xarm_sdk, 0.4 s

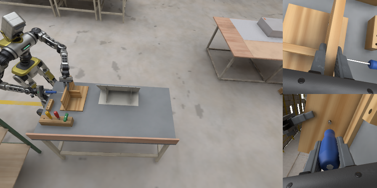R 400 -204 88, 95 32 -1, 16 -49 -86, 27. L 566 -151 155, 19 -57 -80, -95 -32 0, 16. Base. Camera 1452 -892 1437, -12 60 -79, 94 31 10
right.set_servo_cartesian([400.3, -204.0, 87.6, -90.9, -31.1, -70.7])
right.set_gripper_position(205)
left.set_servo_cartesian([566.2, -150.9, 154.8, -179.8, -36.8, -71.5])
left.set_gripper_position(123)
base.move(0.0, 0.0, 0.0)

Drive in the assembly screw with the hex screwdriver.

right.set_servo_cartesian([398.3, -203.8, 85.8, -91.0, -30.7, -70.6])
right.set_gripper_position(0)
left.set_servo_cartesian([563.7, -151.0, 140.8, -179.8, -35.7, -71.5])
left.set_gripper_position(0)
